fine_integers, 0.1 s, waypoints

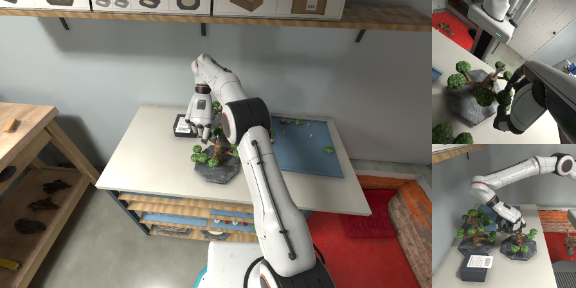R 612 219 148, 0 0 -100, -100 9 0, 23, tips 23 37 155, 24 97 156, 9 64 89, -14 61 79, -31 59 72. Base. Camera 20 160 786, 65 2 -76, 3 -100 0
61208,21917,14765,21131,-23241,-6,2273,2343,3655,15455,2381,9695,15593,918,6421,8936,-1411,6088,7932,-3099,5916,7249,0,0,0

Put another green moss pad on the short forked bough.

61225,21933,14767,21131,-23239,-4,2619,2343,3455,15455,2381,9895,15593,921,6389,8982,-1425,6070,7923,-3027,5858,7350,18,34,4
